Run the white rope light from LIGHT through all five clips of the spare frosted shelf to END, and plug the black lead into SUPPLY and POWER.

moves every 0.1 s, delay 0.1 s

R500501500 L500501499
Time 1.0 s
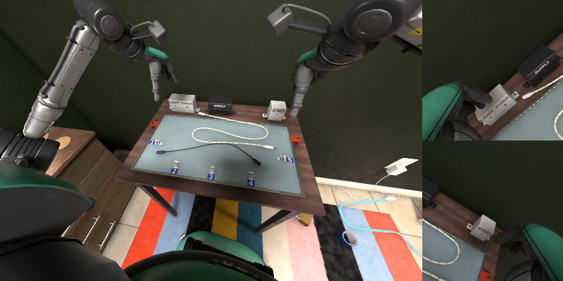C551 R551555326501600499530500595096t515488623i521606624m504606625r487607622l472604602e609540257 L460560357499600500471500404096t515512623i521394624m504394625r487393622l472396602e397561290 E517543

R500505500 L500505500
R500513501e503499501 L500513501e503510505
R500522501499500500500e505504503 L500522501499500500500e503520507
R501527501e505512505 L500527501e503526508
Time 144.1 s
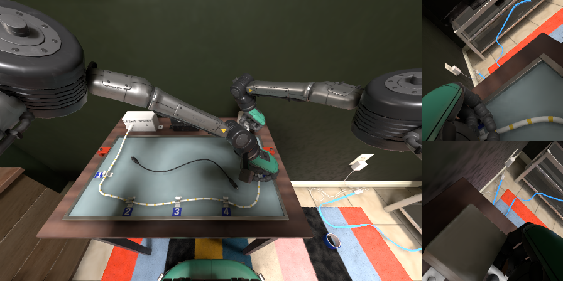C546 R542604365479598498597521510000t516536606i518557607m506545563r490543556l478541551e571533294 L541607308500600500400500504000t518462607i519448608m507456563r490459557l478459551e447518294 E500535

R498501507 L500503501
hold
hold
R498501504t502509495i502491495 L500502500t502483489i504516488m500500501
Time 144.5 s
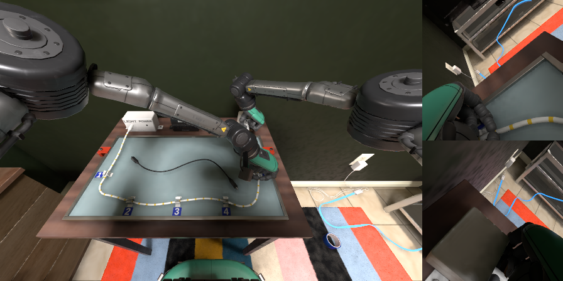C546 R541604366479598499597521510000t515536606i518557608m506545563r490543556l478541551e570533295 L541607308500600500400500504000t518462607i519448608m507455563r490458556l478458551e447518294 E500535

R499501502t500500501i500499500 L501502500t501494495i501503494m500502503r500501502l500500502
R499500501t500499500i500501500 L502502500t500508499i499488499m500502507r500502505l501503505
R500500499t500498500 L502501500t499512500i498483499m500501510r500502509l501502505
Rt500498500i500501499 Lt500514502i498482501l500501503
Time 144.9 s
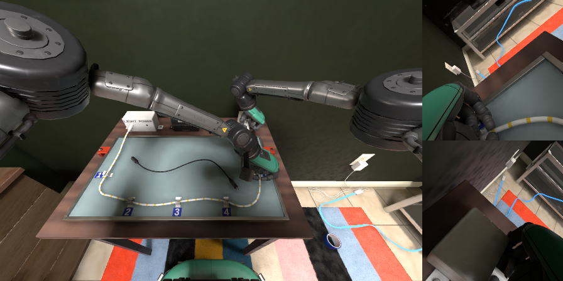C546 R542604365479598499597521510003t515535606i518560608m506545563r490543556l478541551e571533294 L541608308500600500400500504000t518465605i519442607m507457568r490459560l479460554e448518294 E500535

Rt500497501i500501499 Li499491501l500500502
R499497499t500492501i499509499m500499504r500498503l500499502 Lt500503500i500498500r500500502l500500502
R500494499t501492500i499510500m500499506r500499503l501497503
R500489500t502495499i499507500m500500506r500498506l501498505 L500498500i500501500l500500502
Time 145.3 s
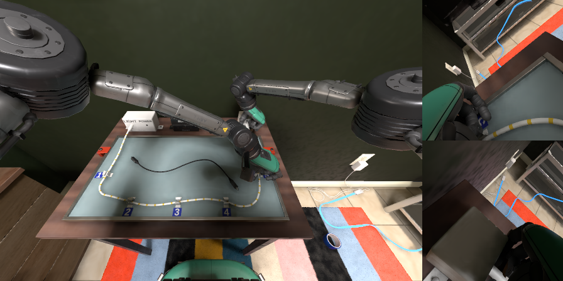C546 R541603365479598499597521511011t515529607i518565607m506544565r490542558l478541552e572532294 L541607308500600500400500504018t517476607i517430608m507457574r490460566l478461558e448518294 E500535

R501487499500501500500i500502500m500500506r500500504 L500493500
R503485494500505501500t501500500i500499500m500500505r500500502 L500488500l501500501
R505484489500510502500m500499504r500500502l500500502 L499485499500501500500
R507484484500515503500r500500502e515484494 L496479498500504500500
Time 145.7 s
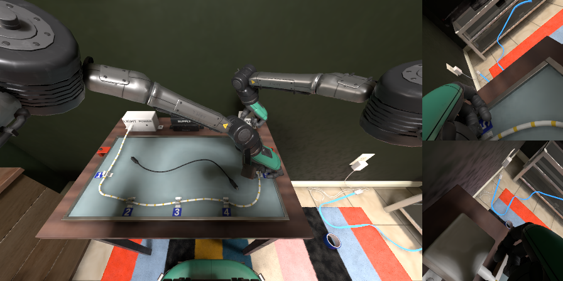C546 R542597363478598500597522506016t517526606i517569607m506544572r490541562l478539557e574530293 L541603308500600500400500504017t517476606i517431608m507457574r490460566l479461559e447516293 E500535

R507487482499517504500 L494475497500508500500
R506490483499516504500r500500502l501500502 L492477497500509500500
R505493487499512503500 L492483497499509500500
R503496493500507502500 L495490498
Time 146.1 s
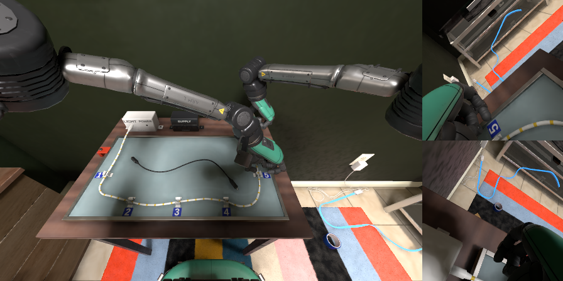C546 R545591356474596505595527484015t517526606i517568608m506543574r490541565l479539559e580526291 L539594307500600501401500514017t517476606i517431608m507457574r490460566l479461559e442514293 E500535

Rr500499501
hold
hold
B500503500
B500513500
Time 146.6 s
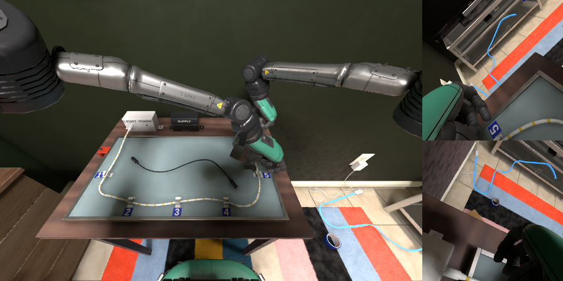C546 R545590355473596506594528480015t517526606i517568608m506543574r490540566l479539560e582525290 L538592306500600500402500517017t517476606i517431608m507457574r490460566l479461559e440515293 E500535

B500528500
B499541500
B499551500
R496500499 B499556500
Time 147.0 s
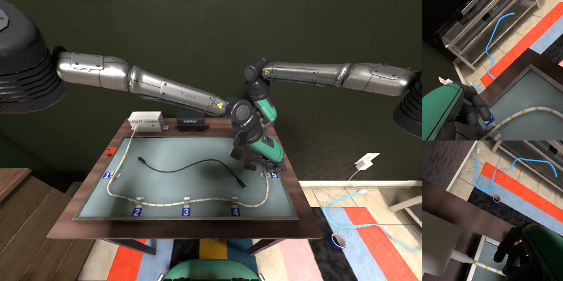C546 R545591355472596506594529480015t517526606i517568608m506543574r490540566l479539560e581525290 L537592306499600500402499517017t517476606i517431608m507457574r490460566l479461559e439515293 E500535

B499556500
B499552500
B500544500
B500533499
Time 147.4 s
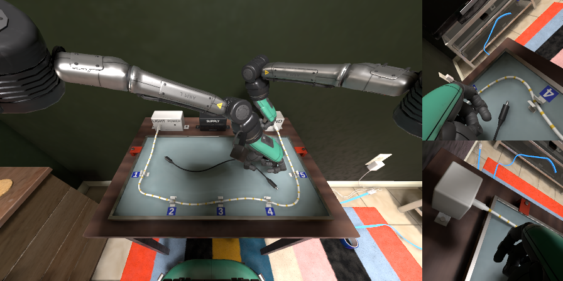C546 R545591355473596506594528480015t517526606i517568608m506543574r490540566l479539560e583525290 L538592306500600500401500517017t517476606i517431608m507457574r490460566l479461559e440515293 E500535

B500519500
hold
hold
hold
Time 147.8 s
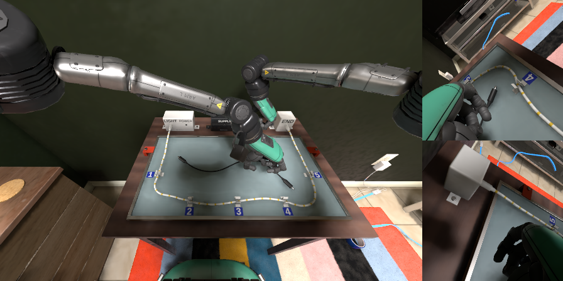C546 R545590355473596506594527480015t517526606i517568608m506543574r490540566l479539560e583525290 L538592306500600500401501517017t517476606i517431608m507457574r490460566l479461559e441515293 E500535

hold
hold
L490502502500509500500t500498500i500502500 B500500500
R501501499500501500500t500501500i500499500 L482503505500518500500t500497499i500503499
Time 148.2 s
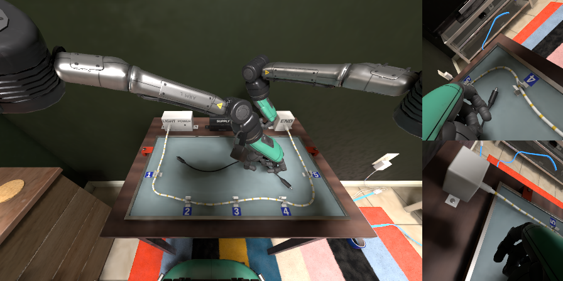C546 R545591355473596506594528480015t517526606i517568608m506543574r490540566l479539560e582525290 L538592306500600500402500517017t517476606i517431608m507457574r490460566l479461559e440515293 E500535

R505503493499509500500 L473504508499526499500t500498500i500501500
R508504487497517500500 L466505509499532499500t500497499i500503499r500500499
R511505480496526499500 L462505510500534500500t500500501i500500501r500499500
R514505475495532499500 L463505510500535500500r500499500
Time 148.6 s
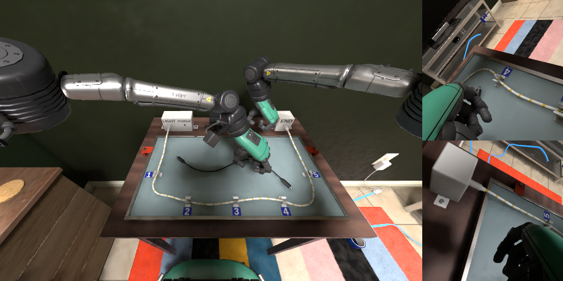C546 R547591353474596508591528468014t517526606i517568608m506543574r490540566l479539560e583526289 L527593309501600500413501550014t517473606i517433607m507457574r490460566l479461559e433525294 E500535

R515505473494535499500 L464505510500535500500r500500501
R516506473494535499500 L464506510499535501500
R514506473494535499500 L463506511500535501500
R513506473494535500500 L463505511500535501500
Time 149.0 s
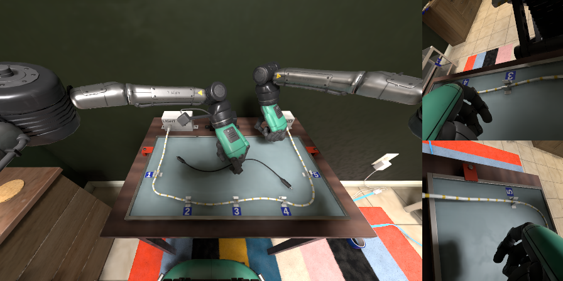C546 R553593342480597512565522428014t517526606i517568608m506543574r490540566l479539560e590528287 L511595314501600500448500585014t517474607i517433608m507457574r490460567l479461559e433531295 E500535

R511506473494535500500e521500487 L463505511500535501500r500500499
R510506474494535500500 L463505510500535501500
R508506474494535499500 L463506510500535501500
R506506474494535499500 L463506511500535501500
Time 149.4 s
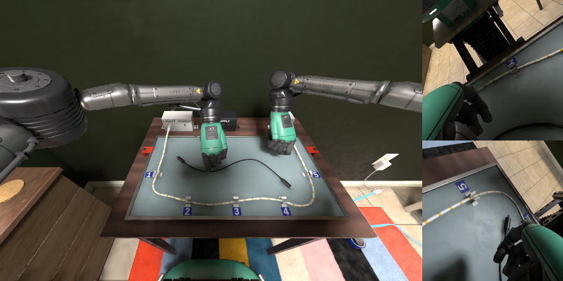C546 R558595331487598513521516403014t517526606i517568608m506543574r490540566l479539560e599530282 L496597318501600500496500600014t517474607i517433608m507457574r490460566l479461559e435533295 E500535

R504506474494535499500 L463506511500535501500e498488499
R503506474495535500500 L464505511500534501500e496479497
R502506474495535500500 L468504509501529501500e494479497
R501506474494535500500 L475503507501523501500
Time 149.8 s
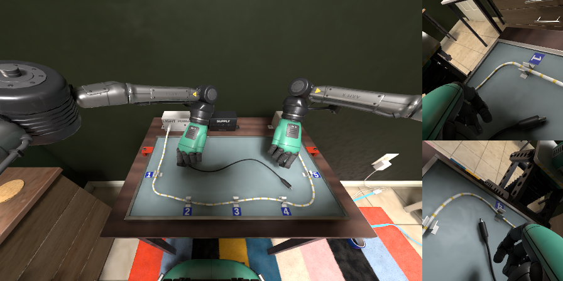C546 R560598320495599510471508405014t517526606i517568608m506543574r490540566l479539560e609532273 L480599322501600499545500590014t517474607i517433608m507457574r490460566l479461559e434530295 E500535

R500506474494535499500 L486502504501513501500
R500506475495534499500 L495502502500505501500
R500505478496529500500
R500504483496523500500
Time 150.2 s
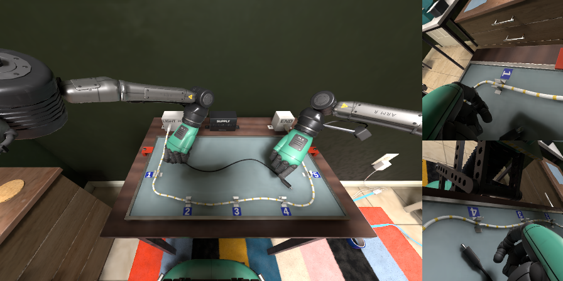C546 R560600308499600504428502431014t517526606i517568608m506543574r490540566l479539560e619534260 L474600324500600500563500578014t517474607i517433608m507457574r490460566l479461559e432527294 E500535

R500503491498513500500
R500502497
hold
hold
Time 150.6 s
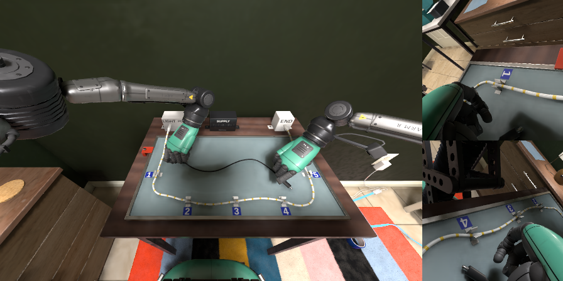C546 R560601304500600501415500448014t517526606i517568608m506543574r490540566l479539560e622535253 L474600324500600500563500578014t517474607i517433608m507457574r490460566l479461559e432527294 E500535

R502511501 L501510501
R503520501e498499504 L502519501
R502521501499499500500 L502521501
R501514502 L501516501
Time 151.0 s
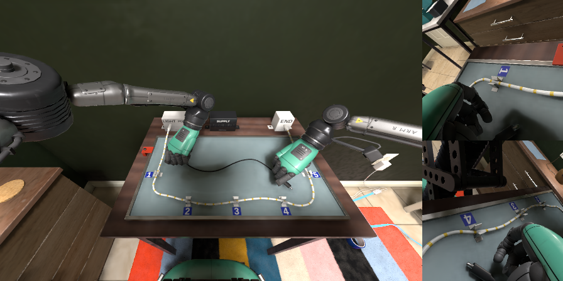C546 R560605304500600500415500448014t517526606i517568608m506543574r490540566l479539560e622535254 L474603324500600499563501578014t517474607i517433608m507457574r490460566l479461559e433529295 E500535

R500511500 L500511500
R500508499 L500507500
L500504500
hold
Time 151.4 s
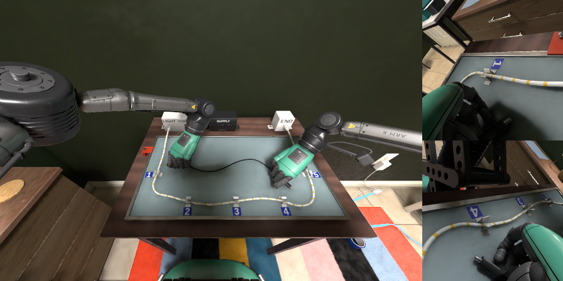C546 R560609304500600500415500447014t517526606i517567607m506543574r490540566l479539560e621536255 L474608325500600500563501578014t517474607i517433608m507457574r490460566l479461559e434532295 E500535

Ri500501501
Li500499500
Rt501502500i500498501 Lt500497500i500503500
Rt500505500i500496501 Lt500495500i500505500
L500503500500499500500
Rt500504500i500496501 Li500505500
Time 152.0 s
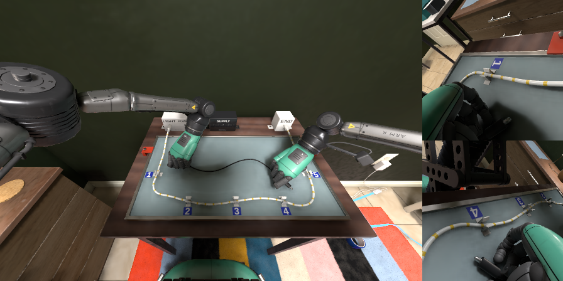C546 R560609304500600500415500447010t517529606i518565607m506543574r490540566l479539560e621536256 L474608325500600500563500578009t517471606i518436608m507457574r490460566l479461559e434532295 E500535

Ri500496501 Li500505500
R501503501i500496501 Lt500498500
Rt500502500i500496500 Lt500497500i500505500
Rt500502500i500496500 Lt500497500
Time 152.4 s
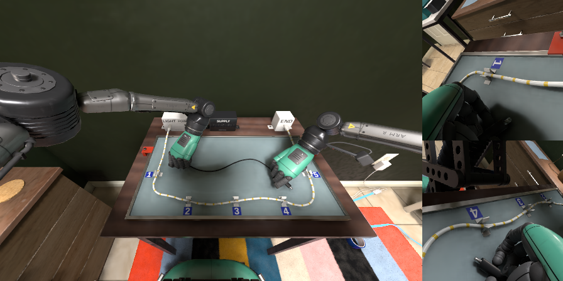C546 R560609304500600500415500447005t517532606i518562607m506543574r490540566l479539560e621536256 L474608325500600500562500578004t517468606i518441607m507457574r490460566l479461559e434532295 E500535

Rt500503500i500496500 Li500500501
Rt500503500i500496501 Lt501495497i501505497m500500499r500500499l500500499
R501502501t501501499i501498499 L500502501t502488493i503512493m500500497r500500497l500500497
R501498501t502508495i502492495m500500498r500500498l500500498 L500500501t503483490i504517489
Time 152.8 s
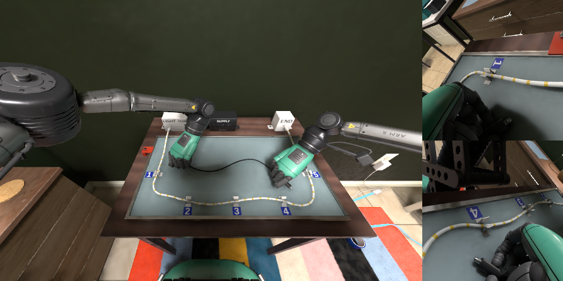C546 R560609304500600500415500447002t517534607i518559608m506543574r490540566l479539560e621536256 L474608325500600500562500578001t517466606i519442607m507457573r490460565l479461559e434532295 E500535

R500491501501498499500t502515491i503486491m500500497r500500497l501500497 L500496501t502484491m500500497r500500497l501500497
R492479505505488497500t502517490i503485490m500500497 L500491500500501499500t503483491i499516490m500500497r500500497l501499498
R484471509508476495500t502517491i503484491m500500497r500500497l501501497 L500487500501502499500m500500497l501499498
R478469512509469493500m500500497r500500497 L499481501504505497500m500500497r500500497l500500498
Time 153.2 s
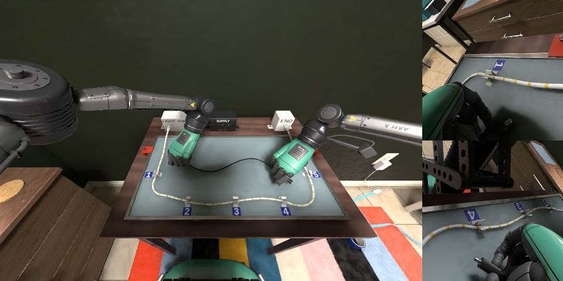C546 R558603306502600505422504437000t518536604i519558606m507543571r490540563l479539557e620535256 L474606325500600500563500578000t517464605i519443607m507457569r490460561l479460555e433531295 E500535

R477471513510466493500m500500497l500500498 L498476502506508494500m500500497l500500498
R476475515510464494500m500500497r500500497l500500498 L498473503507510492500i503517489m500500497r500499497l500500498
R476479516510464495500e473481529 L498472504508511491500
R476485517509463496500m500500497r500501497l500501498e471481527 L498474505508512491500m500499498r500499498l500499498
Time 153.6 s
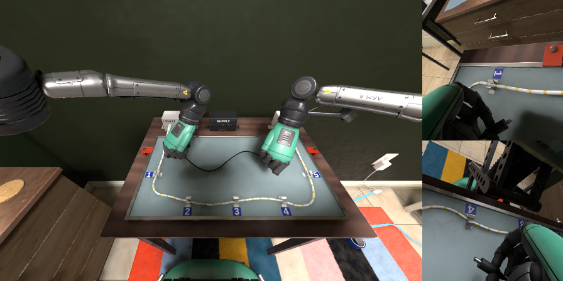C546 R549591312505598521463521410000t518536605i519557607m507543567r490540560l479539554e612529269 L474595326510599508571487569000t517464605i519443607m507457565r490460558l479460553e427524293 E500535

R476490518508463498500 L498477506507514491500
R475496520506463500500 L498485508505515492500m500499498r500499499
R475500521505463500500m500501498r500501498l500501498 L498493510504516493500
R475502522505463501500 L497499511503517493500
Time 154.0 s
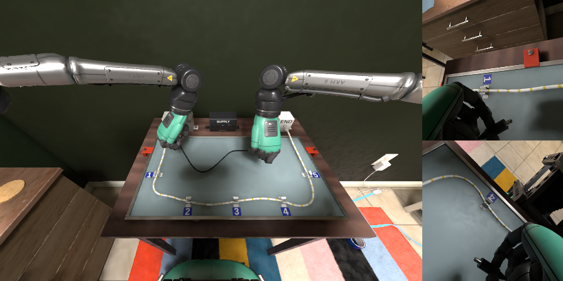C546 R539587321492595531515532406000t518536605i519557607m507543564r490541558l478540552e600524280 L474587330524596514581472551000t517464605i519443607m507456563r490459557l478459551e419519289 E500535

R475503523505462502500 L497503512503518494500r499499499l500499500
R476504523504462502500m500501499r500502499l500501500 L497506512502518495500
R476505522504462502500 L498509513502518496500
R477510522504462502500e479498510 L498516514501517498500
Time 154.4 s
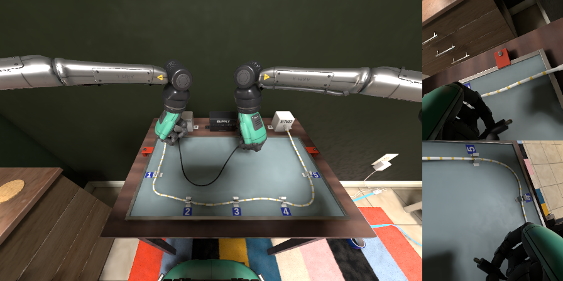C546 R528588331474593527560537430000t518536605i519557607m507545563r490543556l478542551e590525287 L473587335535593510589463527000t517464605i519443607m507455563r490458556l478458551e414519287 E500535

R478516521504462502500e481499508 L498522514501516500500e503503503
R480524519503463503500 L499526513500513502500
R482529517502464503500 L499527512500510504500
R486530514502468503500 L499525509500508504500
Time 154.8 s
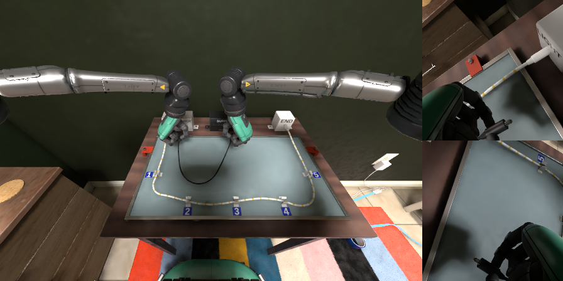C546 R518595339459591512586542473000t518536605i519557607m507545562r490543556l478542551e581526290 L472596340536593502593464508000t517464605i519443607m507455563r490458556l478458551e416522288 E500535

R489525510502475502500 L500519507501506503500
R494515505501486501500 L500511503
L500504500500501501500
hold
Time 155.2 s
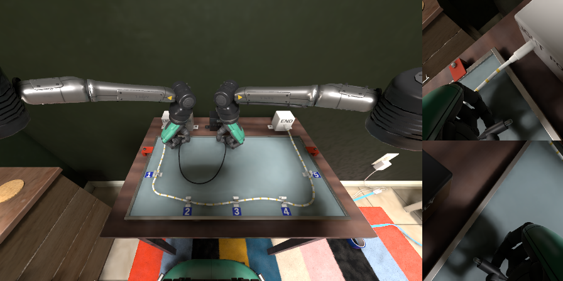C546 R514603342456590500590544500000t518536605i519557607m507545562r490543556l478542551e577531292 L472602342532595500595468501000t517464605i519443607m507455563r490458556l478458551e419526290 E500535

L500501500
hold
hold
R500502511 L500501511501499499500
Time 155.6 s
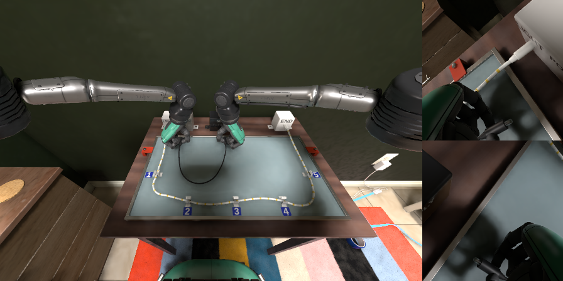C546 R514603342456590500590544500000t518536605i519557607m507545562r490543556l478542551e577531292 L472602342532595500595468501000t517464605i519443607m507455563r490458556l478458551e419526291 E500535

R500503524501501500500 L500502524501497499500
R500505537501502501500 L500504537501496500500
R500506542501502501500 L500504543501495500500
R500505534501501500500 L501503535501496500500
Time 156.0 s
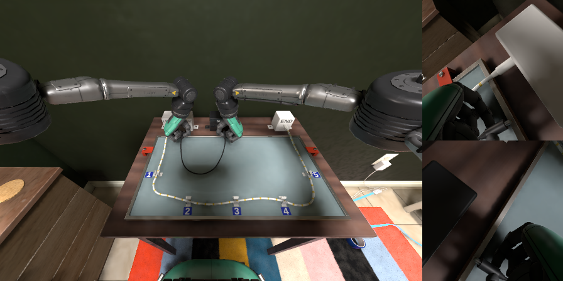C546 R515604354455589502589545499000t518536605i519557607m507545562r490543556l478542551e572533294 L472603354533595502594467504000t517464605i519443607m507455563r490458556l478458551e424528293 E500535

R500502522 L500501523
R500500512 L500500512
R500500507 L500500507
L500501504
